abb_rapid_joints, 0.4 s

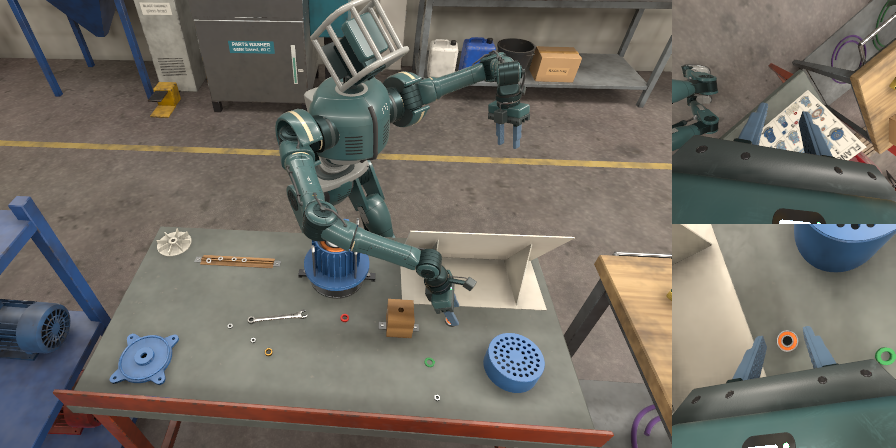R joints 81 23 -97 63 -91 50 -3, 645 -95 806, 34 30 -89, 68 -74 0, 52. L joints 123 67 -93 114 100 -101 -43, 415 311 1087, 27 5 -96, 96 -1 27, 45. Torso joints 329. Base. Camera 1040 -762 1839, -59 41 -69, 58 82 -1
T_ROB_R: MoveAbsJ [81.4,23.0,-96.9,62.6,-91.3,50.4,-2.7], vmax, fine, tool0;
T_ROB_R: g_MoveTo 52.4;
T_ROB_L: MoveAbsJ [123.5,66.8,-93.4,114.0,99.6,-101.2,-43.0], vmax, fine, tool0;
T_ROB_L: g_MoveTo 45.0;
Set_torso [329.3];
Set_base [0.0,0.0,0.0];

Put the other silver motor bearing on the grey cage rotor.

T_ROB_R: MoveAbsJ [79.8,22.4,-97.0,61.1,-91.7,49.1,-3.4], vmax, fine, tool0;
Set_base [0.0,-0.1,0.0];
